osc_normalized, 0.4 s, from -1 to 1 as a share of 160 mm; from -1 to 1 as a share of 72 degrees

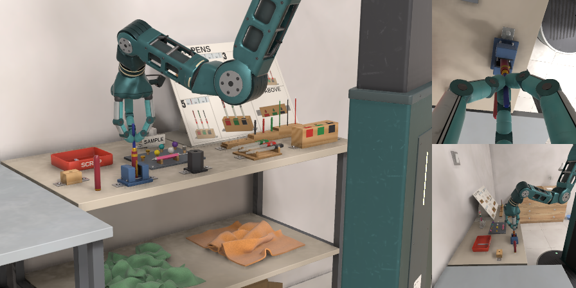R 509 -17 111, -3 2 -100, -76 64 3, 0, tips 0 -6 151, 8 5 151, -8 5 151. Base. Camera -514 1266 504, 51 -82 -24, -85 -53 0

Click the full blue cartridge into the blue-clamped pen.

[0.000, -0.002, 0.060, 0.000, 0.000, 0.000, 0.79, 0.000, 0.000, 0.000, 0.000, 0.000, 0.000, 0.000, 0.000, 0.000, 0.000, 0.000, 0.000]
